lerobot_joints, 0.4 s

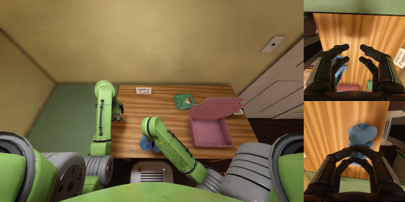R joints -47 -45 62 94 124 132 -3, 303 -4 163, 17 0 -99, -99 0 -17, 0, tips 16 -6 147, 18 8 146, -18 7 146, -18 -8 147. L joints 1 -38 78 74 62 -151 -119, 409 205 206, 1 0 -100, 100 0 1, 25, tips 18 21 146, 18 -21 147, -18 -21 146, -18 21 147. Torso joints 816. Base. Head 0 57. Camera 101 0 850, 54 0 -84, 0 -100 0
{"right_j1.pos": -47.4, "right_j2.pos": -44.5, "right_j3.pos": 61.9, "right_j4.pos": 94.1, "right_j5.pos": 123.8, "right_j6.pos": 132.3, "right_j7.pos": -3.5, "right_grip.pos": 0, "right_thumb_x.pos": 16.4, "right_thumb_y.pos": -5.6, "right_thumb_z.pos": 147.2, "right_index_x.pos": 18.4, "right_index_y.pos": 7.8, "right_index_z.pos": 146.0, "right_middle_x.pos": -18.4, "right_middle_y.pos": 7.4, "right_middle_z.pos": 145.7, "right_ring_x.pos": -18.4, "right_ring_y.pos": -7.9, "right_ring_z.pos": 147.2, "left_j1.pos": 1.2, "left_j2.pos": -37.8, "left_j3.pos": 78.3, "left_j4.pos": 73.8, "left_j5.pos": 62.2, "left_j6.pos": -150.8, "left_j7.pos": -118.8, "left_grip.pos": 20, "left_thumb_x.pos": 18.5, "left_thumb_y.pos": 20.8, "left_thumb_z.pos": 146.4, "left_index_x.pos": 18.4, "left_index_y.pos": -20.6, "left_index_z.pos": 146.8, "left_middle_x.pos": -18.4, "left_middle_y.pos": -20.8, "left_middle_z.pos": 146.4, "left_ring_x.pos": -18.4, "left_ring_y.pos": 21.0, "left_ring_z.pos": 147.0, "t1.pos": 816.3, "forward.pos": 0.0, "left.pos": 0.0, "turn_left.pos": 0.0, "pan.pos": 0.0, "tilt.pos": 57.2}

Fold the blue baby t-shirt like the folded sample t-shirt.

{"right_j1.pos": -42.7, "right_j2.pos": -38.7, "right_j3.pos": 58.6, "right_j4.pos": 88.9, "right_j5.pos": 127.8, "right_j6.pos": 129.0, "right_j7.pos": -5.1, "right_grip.pos": 0, "right_thumb_x.pos": 18.4, "right_thumb_y.pos": 24.5, "right_thumb_z.pos": 126.7, "right_index_x.pos": 18.4, "right_index_y.pos": -32.4, "right_index_z.pos": 117.4, "right_middle_x.pos": -18.4, "right_middle_y.pos": -30.3, "right_middle_z.pos": 119.0, "right_ring_x.pos": -18.4, "right_ring_y.pos": 32.8, "right_ring_z.pos": 117.4, "left_j1.pos": 1.2, "left_j2.pos": -37.8, "left_j3.pos": 78.3, "left_j4.pos": 73.7, "left_j5.pos": 62.3, "left_j6.pos": -150.8, "left_j7.pos": -118.8, "left_grip.pos": 20, "left_thumb_x.pos": 18.5, "left_thumb_y.pos": 21.3, "left_thumb_z.pos": 147.2, "left_index_x.pos": 18.4, "left_index_y.pos": -20.9, "left_index_z.pos": 146.8, "left_middle_x.pos": -18.4, "left_middle_y.pos": -21.2, "left_middle_z.pos": 147.2, "left_ring_x.pos": -18.4, "left_ring_y.pos": 21.5, "left_ring_z.pos": 147.0, "t1.pos": 816.3, "forward.pos": 0.0, "left.pos": 0.0, "turn_left.pos": 0.0, "pan.pos": 0.1, "tilt.pos": 57.2}
